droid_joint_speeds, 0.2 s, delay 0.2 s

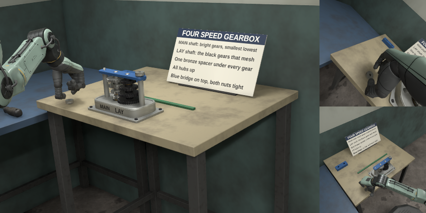R joints -34 -9 115 -11 -71 18, 455 227 26, 0 0 -100, 96 28 0, 23, tips 22 27 129, 22 85 131, 8 52 89, -13 48 80. Torso joints 690. Base. Camera -427 -1104 494, 67 67 -32, 69 -72 -6

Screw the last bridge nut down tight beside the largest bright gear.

[-0.01, 0.00, -0.10, -0.01, 0.09, 0.03, 0.80, 0.000, 0.000, 0.000, 0.000, 0.000, 0.000, 0.000, 0.000, 0.000, 0.000, 0.000, 0.000, 0.000, 0.000, 0.000, 0.00]
